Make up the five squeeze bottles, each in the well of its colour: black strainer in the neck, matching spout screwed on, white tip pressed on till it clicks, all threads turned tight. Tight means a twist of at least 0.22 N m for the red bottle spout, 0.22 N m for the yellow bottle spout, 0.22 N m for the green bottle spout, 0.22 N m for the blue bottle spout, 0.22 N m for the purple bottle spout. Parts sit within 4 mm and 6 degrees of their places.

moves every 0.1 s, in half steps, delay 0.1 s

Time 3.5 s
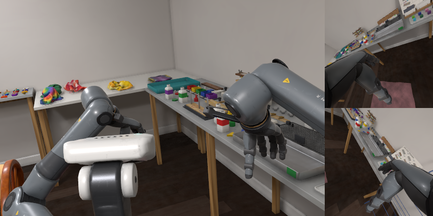C517 R546592422500600501564499577096t517487622i529606624m506607625r482607621e580573334 L462605484500600500436500423096t517513622i529394623m506393625r482393621e387619438

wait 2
R494502501500500504500
R485506500500498511500
R477510501503496518500
R468512501504496524500e508508492
R458512499504496533500e507508491
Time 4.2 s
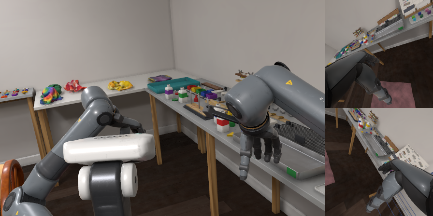C517 R542593422490600502562504578096t517487622i529606624m506607625r482607621e581575334 L462605484500600500436500423096t517513622i529394623m506393625r482393621e387619438

R446508497503498542500e509514492
R439506496504500549500e512520493
R434498494502500556500e513522490
R429488492500502565500e516526487
R428474490497506573500e516528487
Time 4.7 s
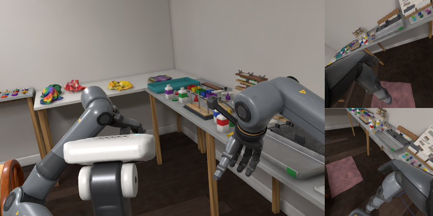C517 R522594421444583504552532579096t517487622i529606623m506607625r482607621e585580331 L462605484500600500436500423096t517513622i529394623m506393625r482393621e387619438

R432458488496510580500e517530484
R439442490491514589500e518532481
R451428493485518596500e517534479
R471414499479522598500e516536478
R496406506473526603500e516538476
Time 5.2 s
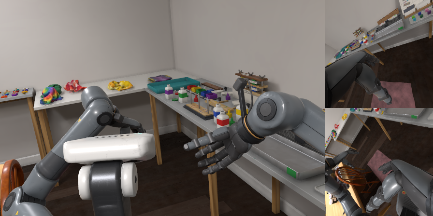C517 R507575419402517510519571568096t517487622i529606623m506607625r482607621e589588327 L462605484500600500436500423096t517513622i529394623m506393625r482393621e387619438

R522402516466528608500e515538474
R553406527459530612500e513536470
R581420537451532613500e511536471
R608436547448534616500e510536472
R631458555445538620500e509538470
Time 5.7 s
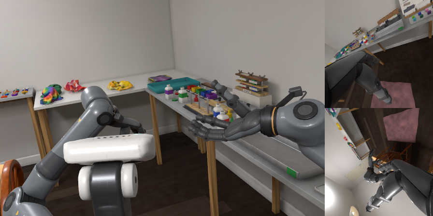C517 R520551426429443542459582541096t517487622i529606623m506607625r482607621e591595321 L462605484500600500436500423096t517513622i529394623m506393625r482393621e387619438

R647486558443540619500e508536468
R657522556438540618500e505532472
R658562547434540620500e504532470
R656596533433542621500e502528469
R647616512435544617500e501528467
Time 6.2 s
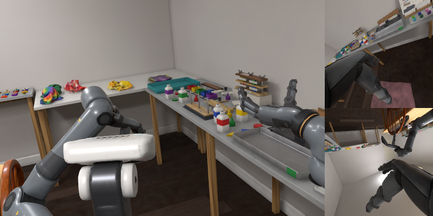C517 R563556442521454586409523535096t517487622i529606623m506607625r482607621e593603313 L462605484500600500436500423096t517513622i529394623m506393625r482393621e387619438

R631628491439544616500e499524468
R615634474445546613500
R593636458449548609500
R570632446454550601500e496516471
R550622439457550591500e497516473
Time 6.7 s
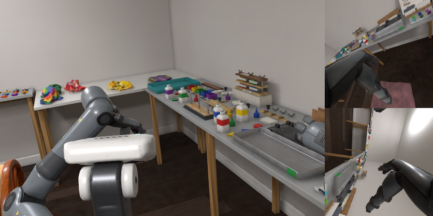C517 R595594437556546569441465572096t517487622i529606623m506607625r482607621e593608304 L462605484500600500436500423096t517513622i529394623m506393625r482393621e387619438

R530614434459548581500e496510476
R519602433462546573500e496510476
R508588433466544563500e496510480
R501576436468542553500e495504485
R497562443471536543500e496500486
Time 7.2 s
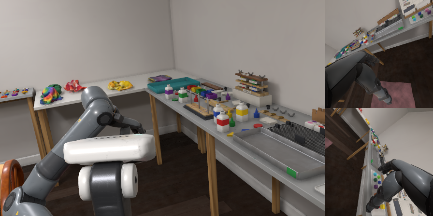C517 R600624418526593524502474597096t517487622i529606623m506607625r482607621e592612297 L462605484500600500436500423096t517513622i529394623m506393625r482393621e387619438

R496548450477532536500e497506488
R495536459480526528500
R495528467484522522500
R497518477489516514500
R498510486494508507500
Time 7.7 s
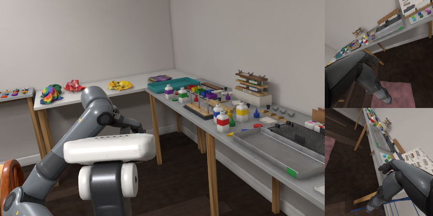C517 R598635405502600502531498595096t517487622i529606623m506607625r482607621e591612294 L462605484500600500436500423096t517513622i529394623m506393625r482393621e387619438

hold
hold
R501498502500500500500
hold
R498500501 L502500499
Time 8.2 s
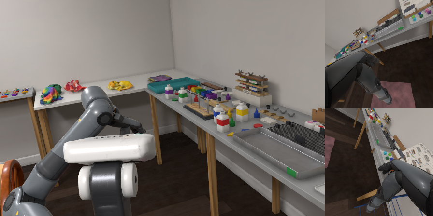C517 R598636404500600500533500594096t517487622i529606623m506607625r482607621e591612293 L462605484500600500436500423096t517513622i529394623m506393625r482393621e387619438

L512508497500502500500
L528520494500506500500
L558538492500512500500
L584554488500518500500
L600566485500522500500
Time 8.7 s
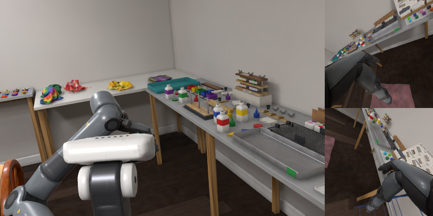C517 R598636404500600500533500594096t517487622i529606623m506607625r482607621e591612293 L471611482500600500431499428096t517513622i529394623m506393625r482393621e388619439

R502500499 L608572483499524498500
L608572483499524498500e547512532
L606572482501522497500
L596562485501520497500
L579550485501516497500
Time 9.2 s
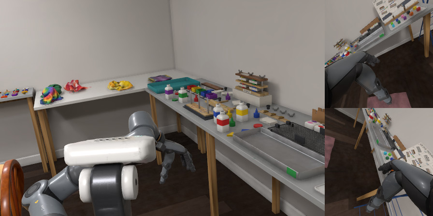C517 R598636404500600500533500594096t517487622i529606623m506607625r482607621e591613293 L499630478499600499417499444096t517513622i529394623m506393625r482393621e398620446

L554534490501512497500
L534522494500508500500
L514510498
L504504500
L500500500
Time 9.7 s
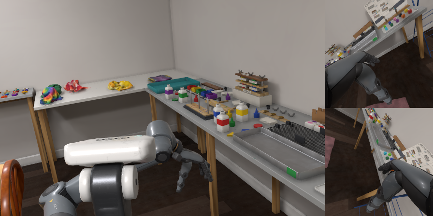C517 R598636404500600500533500594096t517487622i529606623m506607625r482607621e591613293 L510637476499600499413499450096t517513622i529394623m506393625r482393621e407625450

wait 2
Lr500501500
Lr502518501
Lr504547491
Lr505563462
Lr503547446
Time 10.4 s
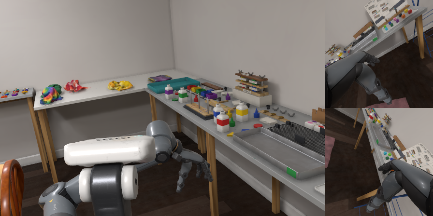C517 R598636404500600500533500594096t517487622i529606623m506607625r482607621e591613293 L510636476499600499413499450096t517513622i529394623m506393625r485425619e407625450

Lr501521456
hold
Lr500500494
hold
Rr500499500
Rr502482501
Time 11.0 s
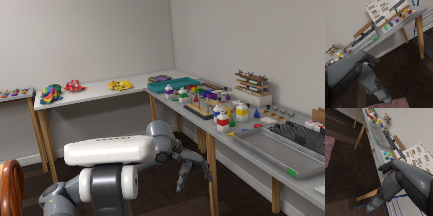C517 R598636404500600500533500594096t517487622i529606623m506607625r482607621e591613293 L510636476499600499413499450096t517513622i529394623m506393625r487460567e407625450

Rr504452490
Rr505437462
Rr503454450
Rr501480460
Rr500497479
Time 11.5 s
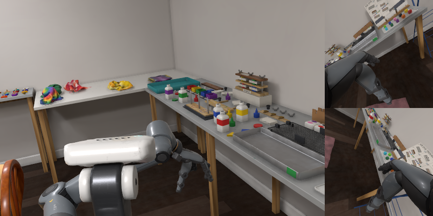C517 R598636404500600500533500594096t517487622i529606623m506607625r487541581e591613293 L510636476499600499413499450096t517513622i529394623m506393625r487460567e407625450

Rr500500492
Rr500500495e501500502 Le497500499
R500494500e501494502 L500494500e497494499
R500480500e501482502 L500482500e499482498
R500466500e501468502 L500466500e497468499
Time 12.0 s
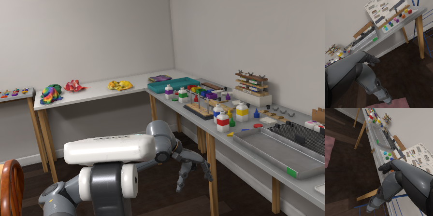C517 R598635404500600500533500594096t517487622i529606623m506607625r487541567e591611294 L510635476499600499413499450096t517513622i529394623m506393625r487460567e407623450

R497456499e501458502 L499454498e500458500
R497448499e501454502 L499446498e501454502
R500450500e501456502 L500450500e501456502
R502460499e501462502 L500460500e500462500
R500460500e501460502 L500462500e499462498
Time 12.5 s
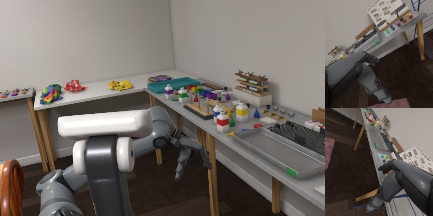C517 R598624404500600500533500594096t517487622i529606623m506607625r487541567e591602294 L510624476499600500413499450096t517513622i529394623m506393625r487460567e407614450

R500456500e501456502 L500456500e497456499
R500454500e500454500 L500454500e497454499
R500454500e500454500 L500454500e500454500
R500456500e500452500 L500456500e497456499
R500458500e500454500 L500458500e497456499
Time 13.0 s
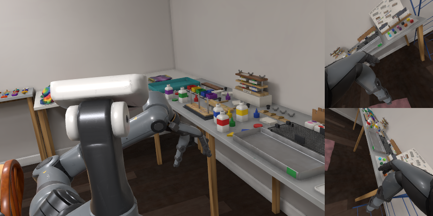C517 R598612404500600500533500594096t517487622i529606623m506607625r487541567e591590294 L510612476499600500413499450096t517513622i529394623m506393625r487460567e407602450

R499462498e499456498 L500462500e497458497
R499474498e499466498 L500474500e495468498
R500490500e499482498
Re500496500 L500498500
hold
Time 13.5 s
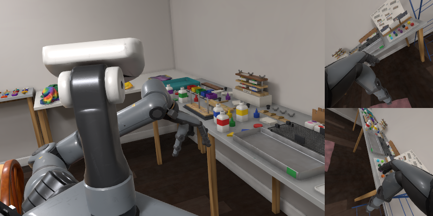C517 R598604404500600500533500594096t517487622i529606623m506607625r487541567e591581293 L510605476499600499413499450096t517513622i529394623m506393625r487460567e407593450

hold
hold
hold
B502500501
B505500503
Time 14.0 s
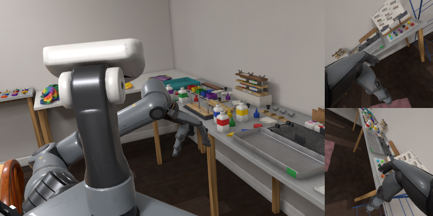C517 R598604404500600500533500594096t517487622i529606623m506607625r487541567e591581293 L510604476499600499413499450096t517513622i529394623m506393625r487460567e407593450

B509500506
R501500502 B513500509
B517500512
B521500514
B525500516
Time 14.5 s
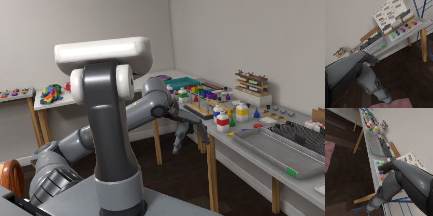C517 R600604411500600500531500595096t517487622i529606623m506607625r487541567e595581300 L510604481499600500414499448096t517513622i529394623m506393625r487460567e408593453

B528501518
B531501521
R499500503 B535501522
L498500501 B539501523
B542501526
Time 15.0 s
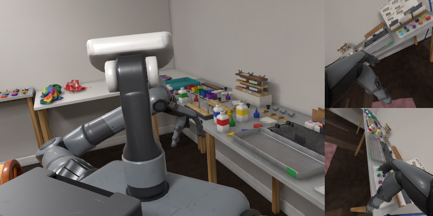C517 R603604433500600500524500597096t517487622i529606623m506607625r487541567e606581322 L508604496499600500418499442096t517513622i529394623m506393625r487460567e409593461

B545501528
B548501530
B551502533
B554502535
B557502535
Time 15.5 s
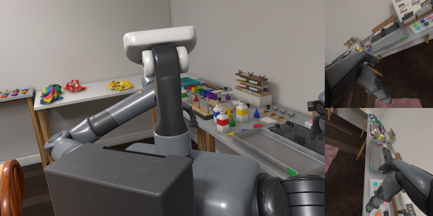C517 R606604467500600500514500599096t517487622i529606623m506607625r487541567e621581358 L505604520499600499425499434096t517513622i529394623m506393625r487460567e410593474

B559502535
B561502538
L498500501 B564503540
B566503542
B568503542
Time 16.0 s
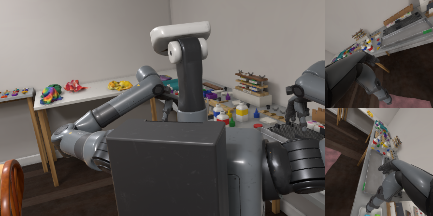C517 R605604512500600500500500600096t517487622i529606623m506607625r487541567e635581406 L497604550499600499435499424096t517513622i529394623m506393625r487460567e409593491

B569503542
B571503544
B573503546
B574503546
B575504547
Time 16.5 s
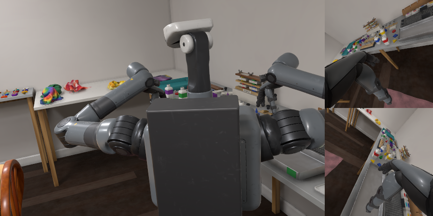C517 R594604564500600500483500599096t517487622i529606623m506607625r487541567e642581464 L482604583500600499448499414096t517513622i529394623m506393625r487460567e405593510

B576504548
B576504546
B577504546
B577504547
R498500501 B577504547
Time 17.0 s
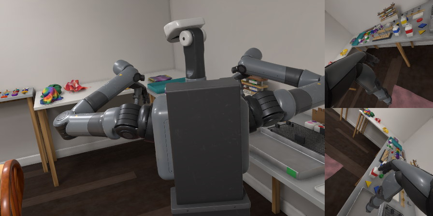C517 R574604617500600500466500594096t517487622i529606623m506607625r487541567e638581527 L459604616500600499465499406096t517513622i529394623m506393625r487460567e397593530

B577504547
B577504548
B577504547
B576504546
B575503545
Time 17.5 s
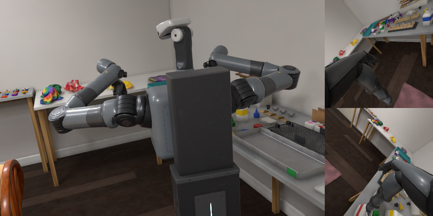C517 R543604667500600500449500586096t517487622i529606623m506607625r487541567e623581590 L431604645500600499483499402096t517513622i529394623m506393625r487460567e385593549

B573503545
B573503545
B571503545
B569503542
B568503541
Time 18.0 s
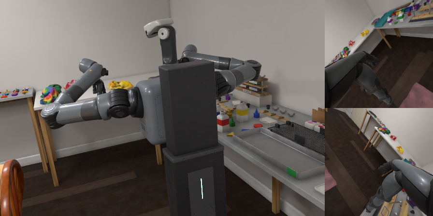C517 R506604708500600500435500576096t517487622i529606623m506607625r487541567e599581646 L400604667500600499500499400096t517513622i529394623m506393625r487460567e371593565

B566503540
B563503538
B561502536
B559502534
B556502533
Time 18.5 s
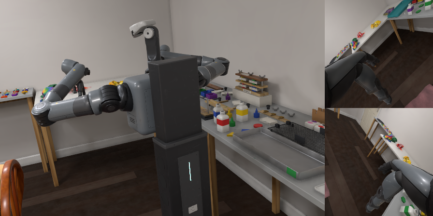C517 R468604738500600500424500565096t517487622i529606623m506607625r487541567e569581692 L369605681500600499515499401096t517513622i529394623m506393625r487460567e357593576

B553502533
R501498497 B551502530
B548502528
B544501525
B541501523
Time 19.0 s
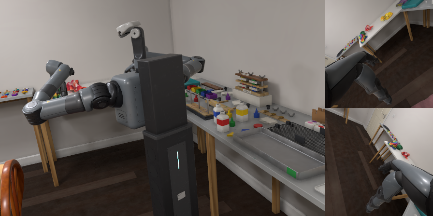C517 R433604759500600500416500555096t517487622i529606623m506607625r487541567e539581725 L342605689500600499528499404096t517513622i529394623m506393625r487460567e344593583

L504498498 B539501521
B535501520
B532501517
R502498499 B528500515
R504498498 L502498499 B524500512
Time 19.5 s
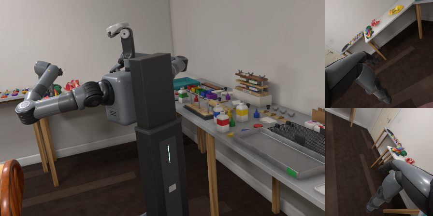C517 R408604770500600500412500547096t517487622i529606623m506607625r487541567e516581746 L324605693501600499536499407096t517513622i529394623m506393625r487460567e334593588

B520500510
B517500510
B513500509
B509500506
B505500505
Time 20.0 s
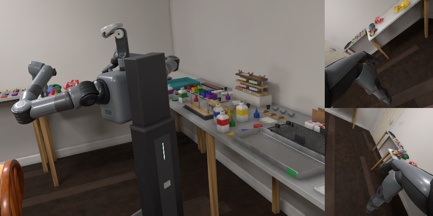C517 R395604776500600500410500544096t517487622i529606623m506607625r487541567e505581756 L314605696501600499540499408096t517513622i529394623m506393625r487460567e329593591

B503500502
B503500498
B505500490
B509500481
B513500472
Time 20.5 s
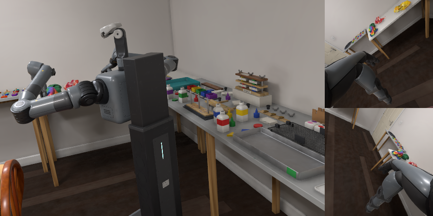C517 R394604777500600500410500544096t517487622i529606623m506607625r487541567e503581758 L313604698500600499539499408096t517513622i529394623m506393625r487460567e327593593

R502502504 L502500506 B517499464
B520499457
B524499451
R503500501 B527499445
B529498438
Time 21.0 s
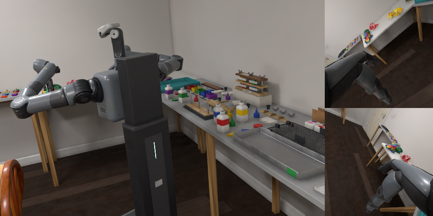C517 R407604791500600500416500555096t517487622i529606623m506607625r487541567e512580757 L316604722500600499527499404096t517513622i529394623m506393625r487460567e316593616

B531498432
L503500503 B535497428
B537497424
B538497421
B540496419
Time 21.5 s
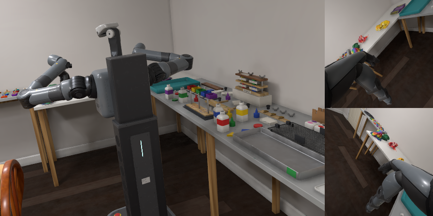C517 R435604810500600500432500574096t517487622i529606623m506607625r487541567e529580752 L330604766500600499503499400096t517513622i529394623m506393625r487460567e305593664

R504500498 L502498499 B542496416
B542496415
B542496415
B543495414
B543495416
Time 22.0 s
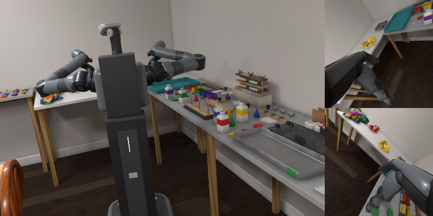C517 R481604826500600500461500592096t517487622i529606623m506607625r487541567e551580736 L367605820500600499469499405096t517513622i529394623m506393625r487460567e310593738

B543496419
B542496421
B541496421
R499498498 B540496421
B538496426
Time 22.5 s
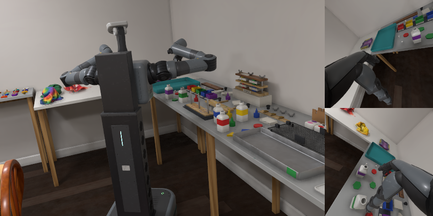C517 R520604826500600500488500599096t517487622i529606623m506607625r487541567e562580723 L409605852500600499444499417096t517513622i529394623m506393625r487460567e329593784

B536496430
B534497435
B532497440
L497498499 B529497445
B526497450
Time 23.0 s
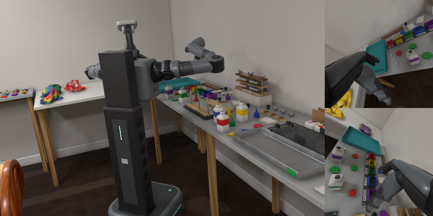C517 R560604815500600500517500598096t517487622i529606623m506607625r487541567e570580703 L461605872499600499422499437096t517513622i529394623m506393625r487460567e367593833

R500500500 B523498459
B520498466
R496498502 L496500500 B516498472
B512498477
B509499484
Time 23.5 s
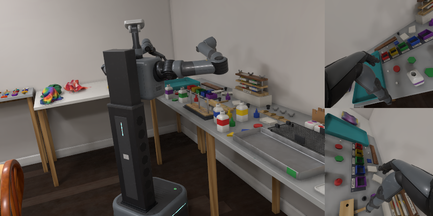C517 R578604806500600500531500595096t517487622i529606623m506607625r487541567e572580695 L488605876499600499414499449096t517513622i529394623m506393625r487460567e385593848

R497498499 L497498497 B506499490
B502499495
hold
hold
hold
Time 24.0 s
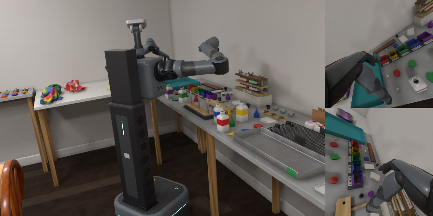C517 R581604804500600500534500594096t517487622i529606623m506607625r487541567e573581694 L493605877499600499413499451096t517513622i529394623m506393625r487460567e390593852

hold
hold
hold
hold
hold
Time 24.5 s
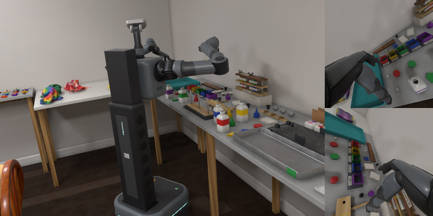C517 R581604804500600500534500594096t517487622i529606623m506607625r487541567e572581693 L494605877499600499413499451096t517513622i529394623m506393625r487460567e391593852

hold
R486506504500506500500t500503501i500498501m500497500 L500506496500510500500t500497501i500502501m500503500 B500500500
R467514510500512500500t500508502i499492501m500492500 L502514488500524500500t500492502i499508501m500508500
R436528519500522500500t500512502i499489501m500488500 L502528480500546500500t500488502i499511501m500512500
R412540527500530500500t500510501i499489500m500488500 L502540471500566500500t500490501i499511500m500512500
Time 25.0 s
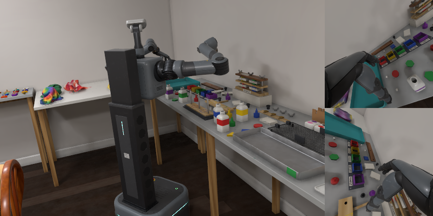C517 R577606805500600500541500591093t517492623i528600625m506602625r487541567e573582695 L494607875499600500407499463093t517508623i528400625m506398625r487460567e390595851

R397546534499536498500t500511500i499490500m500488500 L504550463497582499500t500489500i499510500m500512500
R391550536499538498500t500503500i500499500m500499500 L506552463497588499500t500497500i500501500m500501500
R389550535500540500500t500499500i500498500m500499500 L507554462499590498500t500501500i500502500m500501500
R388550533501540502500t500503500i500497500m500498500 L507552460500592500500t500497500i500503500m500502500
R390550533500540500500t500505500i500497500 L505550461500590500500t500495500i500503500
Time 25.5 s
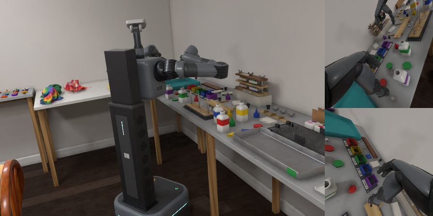C517 R552618812501600500566499575074t517501624i528592625m506592625r487541567e575592714 L495618866500600499405500530074t517499624i528408625m506408625r487460567e394602851

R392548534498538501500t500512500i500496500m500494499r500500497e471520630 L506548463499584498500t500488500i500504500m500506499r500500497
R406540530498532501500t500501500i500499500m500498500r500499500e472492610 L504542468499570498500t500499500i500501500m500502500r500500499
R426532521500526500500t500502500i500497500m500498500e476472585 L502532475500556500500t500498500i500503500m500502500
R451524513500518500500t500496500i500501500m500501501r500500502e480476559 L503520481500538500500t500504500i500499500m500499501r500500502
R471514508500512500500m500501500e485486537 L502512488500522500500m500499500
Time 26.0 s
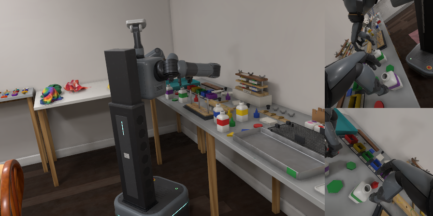C517 R526629820501600500586499550063t517507624i527587625m506587624r487540566e568595744 L496630857500600499447501585063t517493624i527413625m506413624r487460565e406607853

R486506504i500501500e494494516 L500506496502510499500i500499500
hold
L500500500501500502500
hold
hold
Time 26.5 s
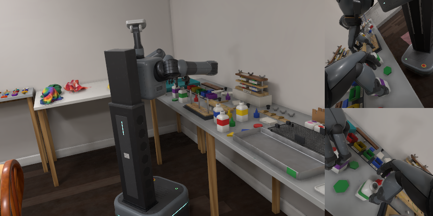C517 R522631821501600500589499546066t517505624i527588625m506588624r487540567e566593749 L497632855500600500456501590066t517495624i527412625m506412624r487460567e409608853

R500518500501502502500e500492500 L515500504
R500538500501504502500e501482502 L533500510500502500500
R502556499500504500500e502476504 L553500516
R502564499t500501499i500497500m500497500e501492502 L563500519500502500500
R502552499500502500500t500503499i500495500m500495500e500504500 L553498516
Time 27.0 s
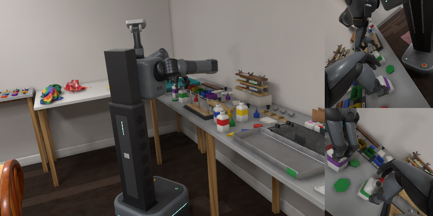C517 R522638821501600500590499544066t517505624i527588625m506588624r487540567e567590749 L503632858500600499457500590066t517495624i527412625m506412624r487460567e416608854

R499534498m500495500 L533498510499502498500
R497516499t500505500i500495500m500495500 L512498503
R497504499t500506500i500495500m500495500 L503500501502500499500
Ri500495500m500495500 L500500500
Rt500505500i500495500m500495500
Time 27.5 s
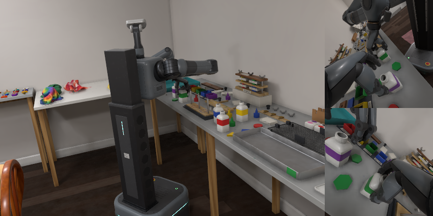C517 R522646821501600500590499543052t517512623i527580625m506581624r487540567e566591750 L511632860500600500458500591066t517495624i527412625m506412624r487460567e425606854

Rt499500500i500495500m500495500
Rt500502500i500499500m500499500
Rt500509499i500497499m500498499r500500498
R500498500t501516498i500496499m500496498r500500497
R503484503500496500500t501517498i500493499m500493498
